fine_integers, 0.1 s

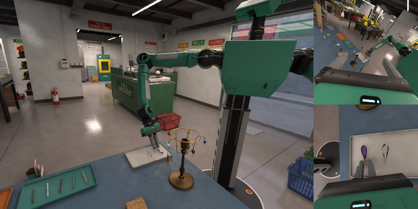R 366 -472 21, 27 44 -86, 80 -60 -5, 13. L 591 110 564, -10 -96 -25, -97 3 25, 110. Camera 1097 -253 496, -92 -28 -28, -30 95 3
36570,-47180,2113,-24974,-12307,-6492,1262,59130,10972,56388,14541,-12426,8380,11000

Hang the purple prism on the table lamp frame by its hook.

36558,-47193,2105,-24974,-12309,-6487,0,59150,10952,56378,14532,-12427,8391,11000
